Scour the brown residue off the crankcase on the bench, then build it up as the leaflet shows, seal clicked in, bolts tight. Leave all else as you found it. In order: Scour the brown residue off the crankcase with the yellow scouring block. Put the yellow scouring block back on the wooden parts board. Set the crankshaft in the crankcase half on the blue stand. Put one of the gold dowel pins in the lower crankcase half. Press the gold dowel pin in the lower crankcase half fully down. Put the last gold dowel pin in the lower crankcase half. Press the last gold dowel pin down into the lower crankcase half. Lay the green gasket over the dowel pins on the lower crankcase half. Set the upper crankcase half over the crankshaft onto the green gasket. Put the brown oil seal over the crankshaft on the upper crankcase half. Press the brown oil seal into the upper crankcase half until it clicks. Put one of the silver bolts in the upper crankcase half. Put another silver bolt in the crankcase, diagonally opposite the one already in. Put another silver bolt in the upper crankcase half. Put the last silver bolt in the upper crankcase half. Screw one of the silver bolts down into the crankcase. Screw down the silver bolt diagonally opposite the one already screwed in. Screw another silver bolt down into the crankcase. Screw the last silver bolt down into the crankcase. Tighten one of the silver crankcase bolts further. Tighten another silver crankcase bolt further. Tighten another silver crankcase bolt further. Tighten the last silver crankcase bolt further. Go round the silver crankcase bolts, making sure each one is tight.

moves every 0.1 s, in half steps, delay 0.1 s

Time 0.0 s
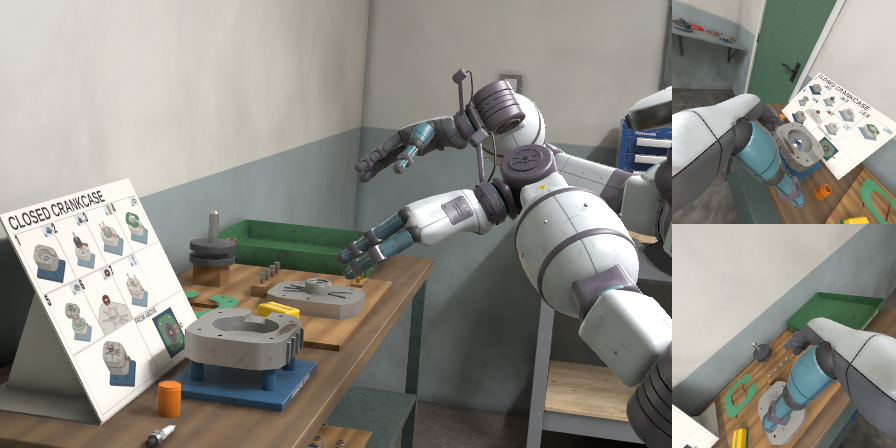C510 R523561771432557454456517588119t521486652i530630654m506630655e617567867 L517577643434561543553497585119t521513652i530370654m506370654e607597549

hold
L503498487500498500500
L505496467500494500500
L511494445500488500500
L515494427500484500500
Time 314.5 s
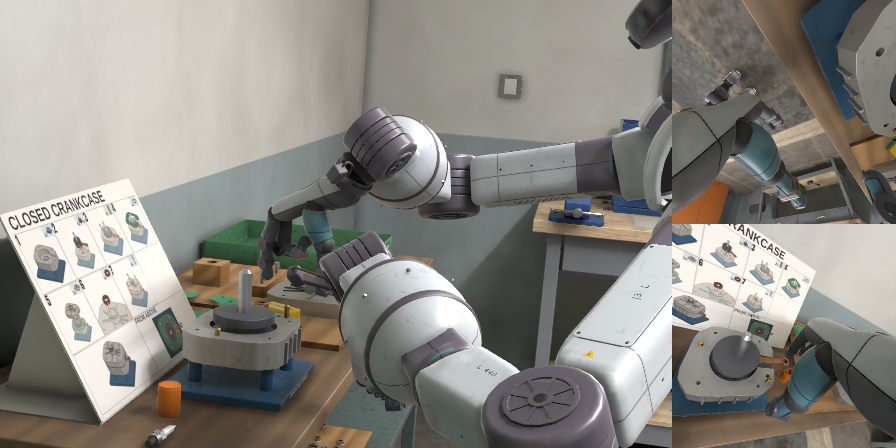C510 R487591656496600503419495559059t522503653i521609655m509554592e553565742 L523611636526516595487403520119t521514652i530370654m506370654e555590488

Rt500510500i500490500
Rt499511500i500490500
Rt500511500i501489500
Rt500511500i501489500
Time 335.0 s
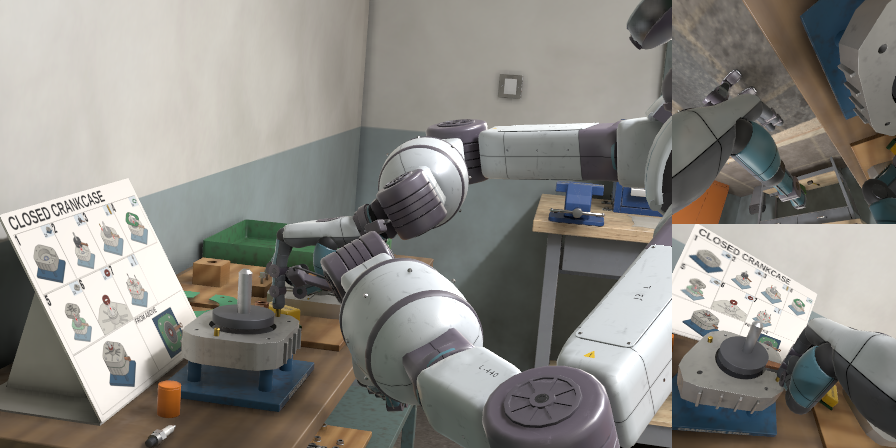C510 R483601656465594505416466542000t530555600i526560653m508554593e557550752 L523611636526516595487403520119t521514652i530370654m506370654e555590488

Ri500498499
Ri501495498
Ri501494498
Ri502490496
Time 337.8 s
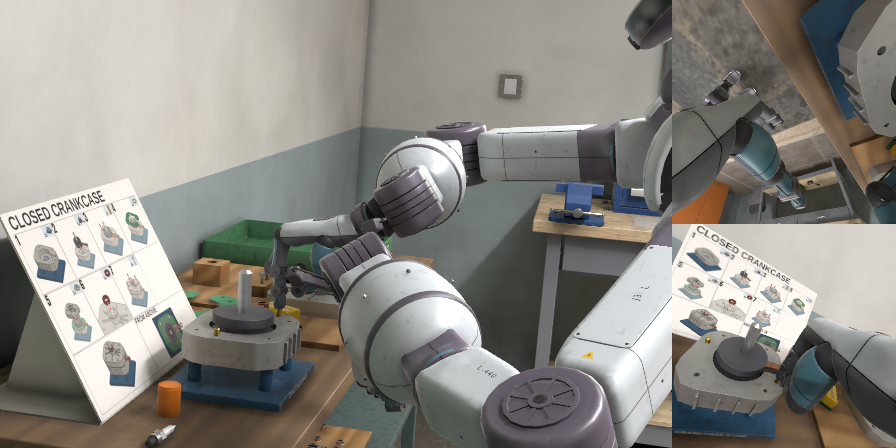C510 R483601657466594506415467542000t529554600i527555651m508554593e557551752 L523611636526516595487403520119t521514652i530370654m506370654e555590488

R504492495
R504488495i502491496
R504488495500498500500i500495498
R501492497i498507503
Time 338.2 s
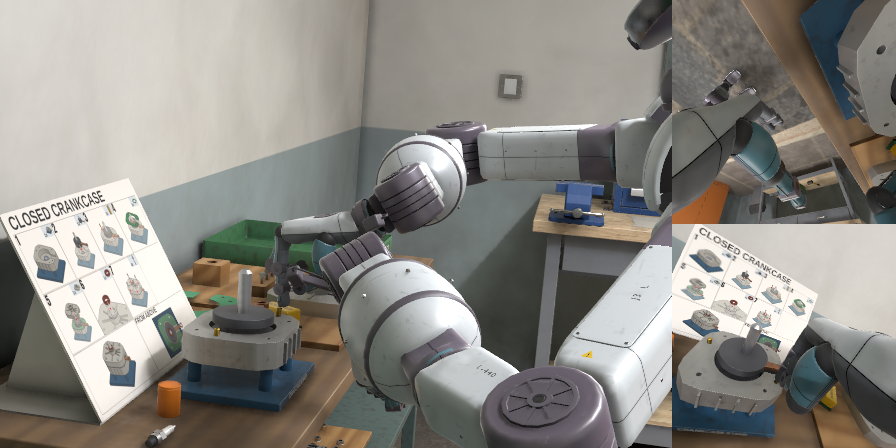C510 R483599656467594505415468542000t529554600i528549649m508554593e557550752 L523611636526516595487403520119t521514652i530370654m506370654e555590488

Ri498508504
Ri499507503
hold
Ri500502501
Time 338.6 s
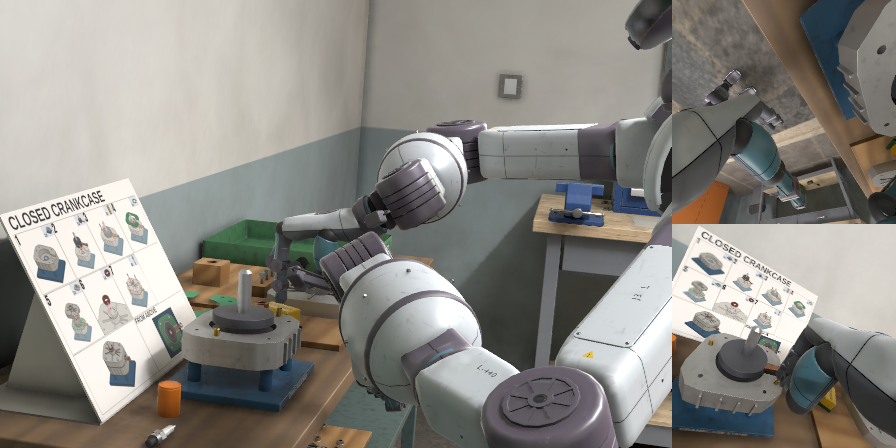C510 R483598656467594505415468541000t529554600i526558653m508554593e557550752 L523611636526516595487403520119t521514652i530370654m506370654e555590488

hold
R499504503
R498508505
R499510507
R500508504e503496505
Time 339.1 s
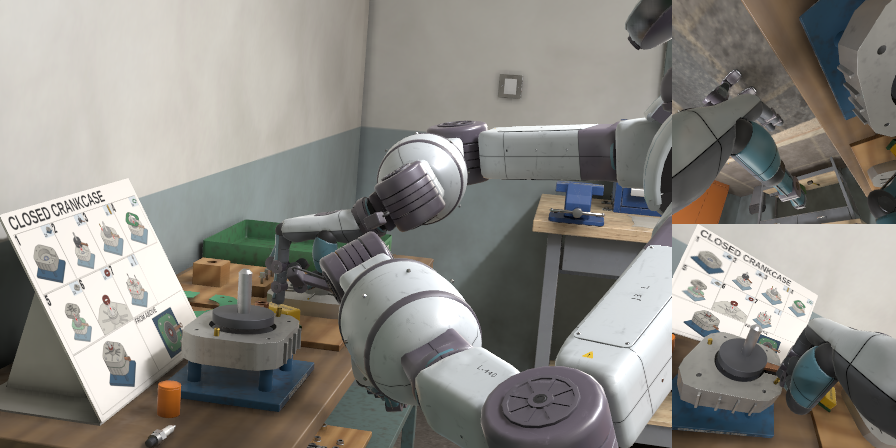C510 R483599656467594505415468541000t529555600i526561654m508554593e558550753 L523611636526516595487403520119t521514652i530370654m506370654e555590488

R501508502
R500506500
R498506501
R497504502
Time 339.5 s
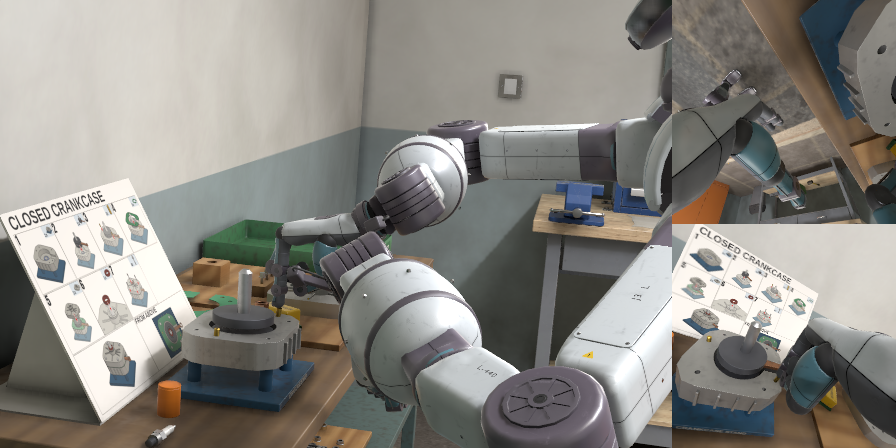C510 R483600657467594505415468541000t529555600i526561654m508554593e558550753 L523611636526516595487403520119t521514652i530370654m506370654e555590488

R497504502
R497504502i500499500
hold
hold
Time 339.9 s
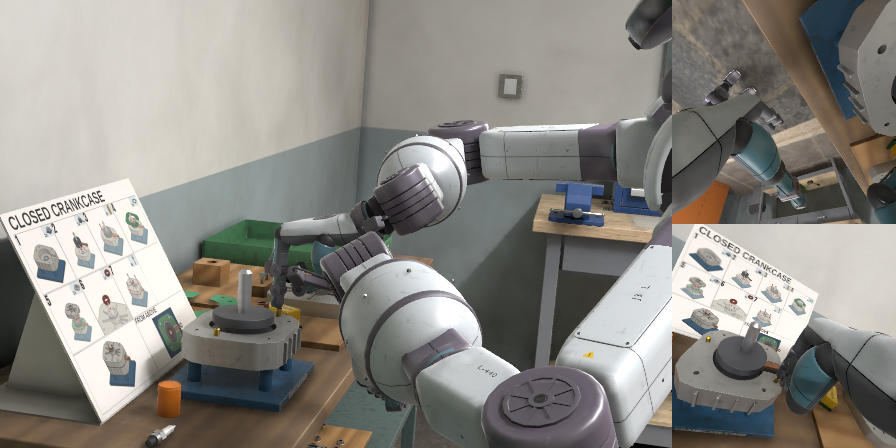C510 R483600657467594505415468541000t529555600i526559654m508554593e558550753 L523611636526516595487403520119t521514652i530370654m506370654e555590488

Ri499500500
Ri499499500
hold
R500500500i499500500
R502496499
R505494497
R510494494
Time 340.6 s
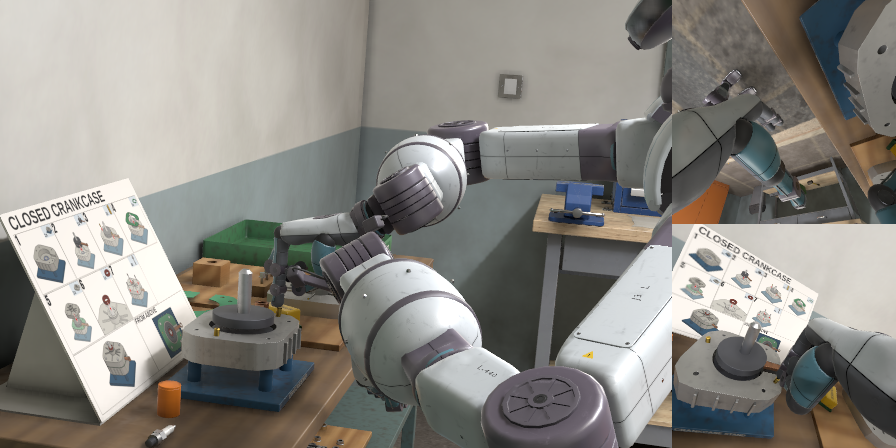C510 R483600657467594505415468541000t529555600i526560654m508554593e558550753 L523611636526516595487403520119t521514652i530370654m506370654e555590488

R516496491
R518500488i500499500
R515504490
R511508491
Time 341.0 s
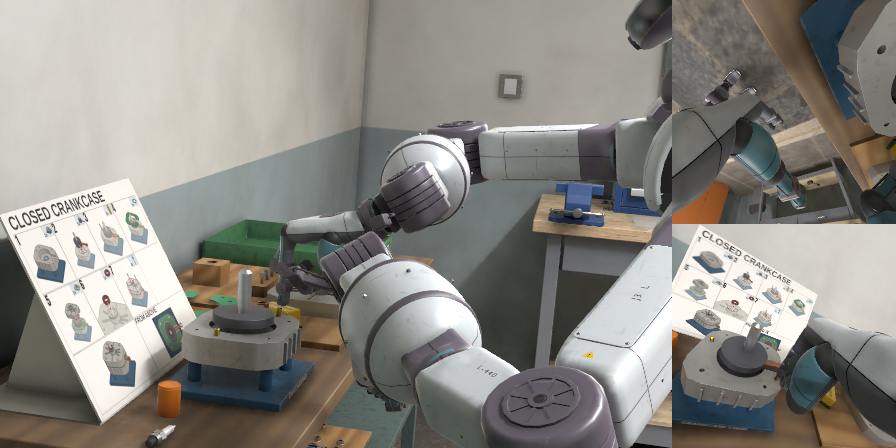C510 R486599655467594505415468541000t529555600i526560654m508554593e558550753 L523611636526516595487403520119t521514652i530370654m506370654e555590488

R507512496
R503514498e499502498
R500510500
hold
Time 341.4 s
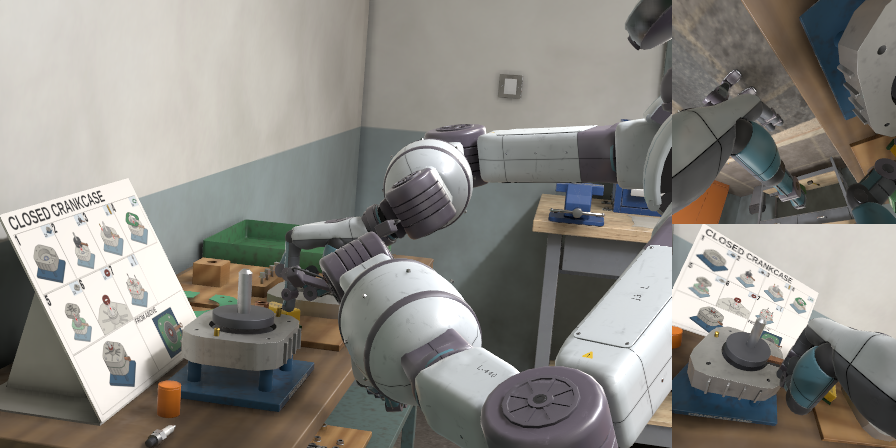C510 R487602654467594505415468541000t529554600i526560654m508554593e557552752 L523611636526516595487403520119t521514652i530370654m506370654e555590488

hold
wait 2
R497500499
R496500500
R496500500
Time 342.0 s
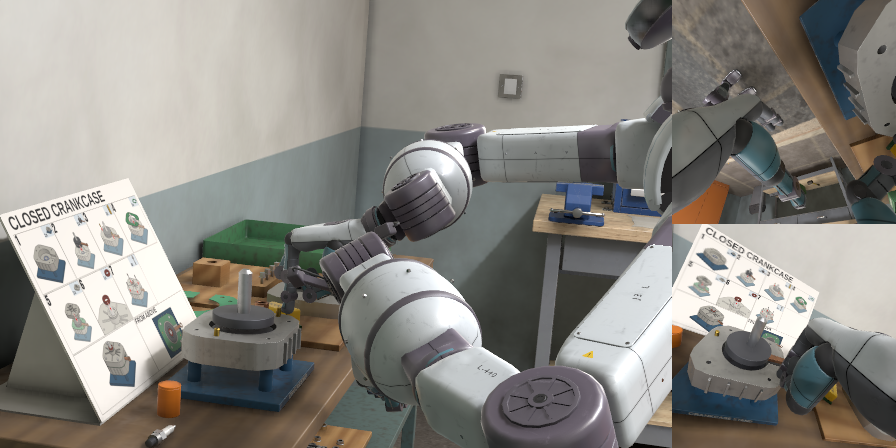C510 R487602654467594505415468541000t529554600i526560654m508554593e557551752 L523611636526516595487403520119t521514652i530370654m506370654e555590488

R495500503
R495500503
R495500503
Ri500501500
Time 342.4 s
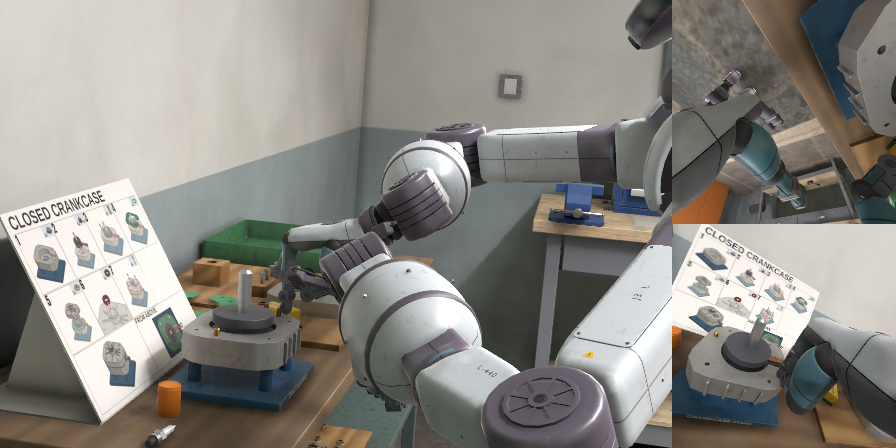C510 R486602655467594505415468541000t529554600i526559653m508554593e557551752 L523611636526516595487403520119t521514652i530370654m506370654e555590488

hold
hold
R497502502i499503501
R495502503
hold
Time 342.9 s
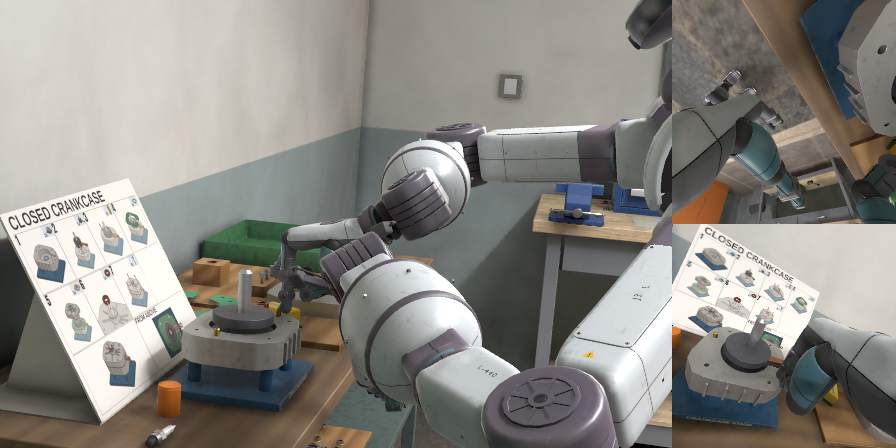C510 R486602655467594505415468541000t529554600i526558653m508554593e557551752 L523611636526516595487403520119t521514652i530370654m506370654e555590488

hold
Ri499504501
Ri499505502
hold
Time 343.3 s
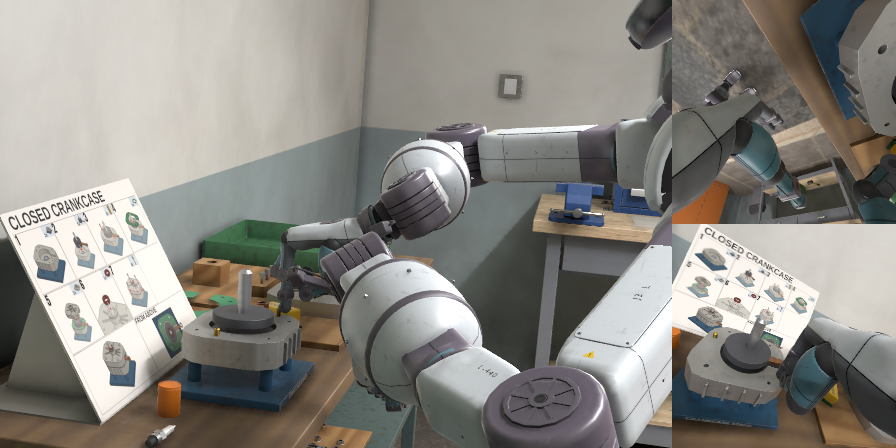C510 R486602655467594505415468541000t529554600i526558653m508554593e557551752 L523611636526516595487403520119t521514652i530370654m506370654e555590488

hold
Ri499504501
R496504505i499505502
hold
Ri499506502
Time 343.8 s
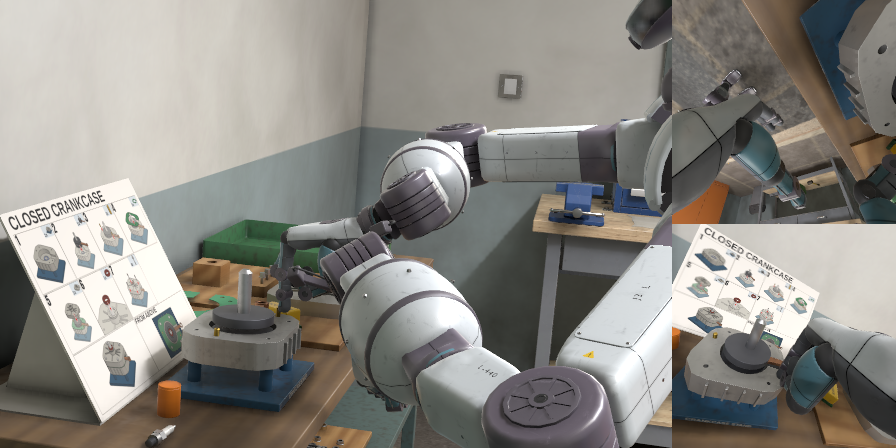C510 R485602655467594505415468541000t529555600i526558653m508554593e558551752 L523611636526516595487403520119t521514652i530370654m506370654e555590488

Ri499506502
hold
hold
R501502502
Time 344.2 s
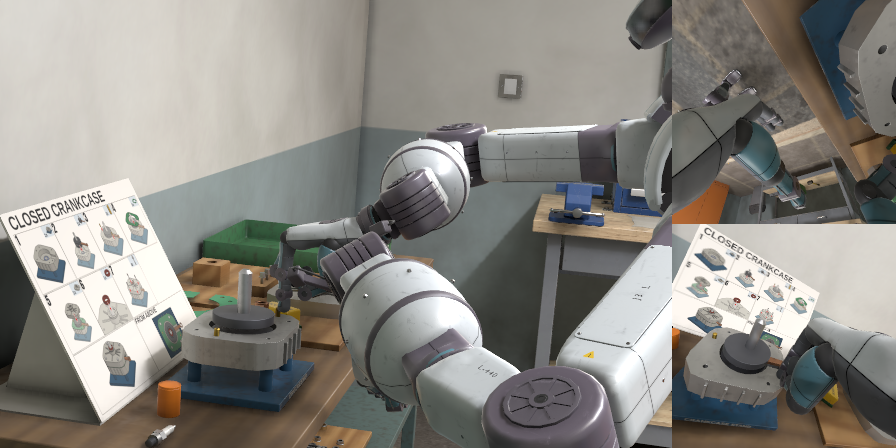C510 R485602655467594504415468541000t529555600i526558653m508554593e558551752 L523611636526516595487403520119t521514652i530370654m506370654e555590488

R504498500
R503492501
R499486503
R494484506i499503501
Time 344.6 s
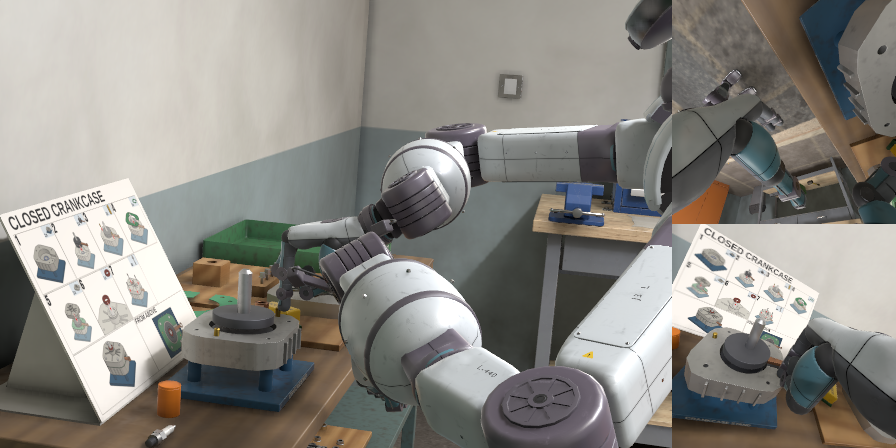C510 R486601655467594505415468541000t529555600i526561654m508554593e558551752 L523611636526516595487403520119t521514652i530370654m506370654e555590488

R492488507i500501500e501488502
R490494506i501497499e500490500
R490500506i501496499e501494502
R493502504i500497499
